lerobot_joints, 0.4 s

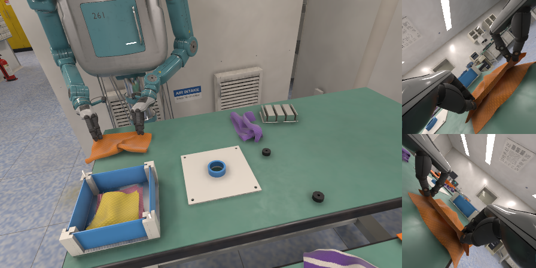R joints -23 12 -19 102 -20 -7 24, 352 -127 40, 49 16 -86, 81 27 52, 0, tips 16 38 126, 23 48 125, 4 48 126. L joints -11 11 -41 95 -66 -26 72, 358 29 39, 49 -15 -86, -82 25 -51, 0, tips 12 -39 125, 17 -50 125, 4 -48 126. Torso joints 436. Base. Camera 1102 175 503, -81 10 -57, 18 98 -8
{"right_j1.pos": -22.9, "right_j2.pos": 12.0, "right_j3.pos": -18.6, "right_j4.pos": 102.2, "right_j5.pos": -20.5, "right_j6.pos": -6.7, "right_j7.pos": 23.8, "right_grip.pos": 0, "right_thumb_x.pos": 16.0, "right_thumb_y.pos": 38.0, "right_thumb_z.pos": 126.0, "right_index_x.pos": 22.7, "right_index_y.pos": 48.5, "right_index_z.pos": 125.1, "right_middle_x.pos": 4.3, "right_middle_y.pos": 48.2, "right_middle_z.pos": 126.0, "left_j1.pos": -11.3, "left_j2.pos": 10.9, "left_j3.pos": -40.9, "left_j4.pos": 95.2, "left_j5.pos": -65.8, "left_j6.pos": -25.8, "left_j7.pos": 72.3, "left_grip.pos": 0, "left_thumb_x.pos": 12.5, "left_thumb_y.pos": -39.0, "left_thumb_z.pos": 125.1, "left_index_x.pos": 17.0, "left_index_y.pos": -50.3, "left_index_z.pos": 125.3, "left_middle_x.pos": 4.0, "left_middle_y.pos": -47.7, "left_middle_z.pos": 125.6, "t1.pos": 436.0, "forward.pos": 0.0, "left.pos": 0.0, "turn_left.pos": 0.0}

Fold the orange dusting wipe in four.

{"right_j1.pos": -25.6, "right_j2.pos": 7.5, "right_j3.pos": -13.8, "right_j4.pos": 96.7, "right_j5.pos": -22.8, "right_j6.pos": 7.0, "right_j7.pos": 21.9, "right_grip.pos": 0, "right_thumb_x.pos": 16.8, "right_thumb_y.pos": 62.7, "right_thumb_z.pos": 116.9, "right_index_x.pos": 19.5, "right_index_y.pos": 36.1, "right_index_z.pos": 119.9, "right_middle_x.pos": 4.7, "right_middle_y.pos": 40.7, "right_middle_z.pos": 121.9, "left_j1.pos": -12.1, "left_j2.pos": 11.6, "left_j3.pos": -42.8, "left_j4.pos": 90.4, "left_j5.pos": -91.0, "left_j6.pos": -25.8, "left_j7.pos": 97.0, "left_grip.pos": 0, "left_thumb_x.pos": 17.0, "left_thumb_y.pos": -61.5, "left_thumb_z.pos": 116.5, "left_index_x.pos": 19.1, "left_index_y.pos": -36.0, "left_index_z.pos": 119.8, "left_middle_x.pos": 4.6, "left_middle_y.pos": -41.6, "left_middle_z.pos": 122.3, "t1.pos": 435.9, "forward.pos": 0.0, "left.pos": 0.0, "turn_left.pos": 0.0}
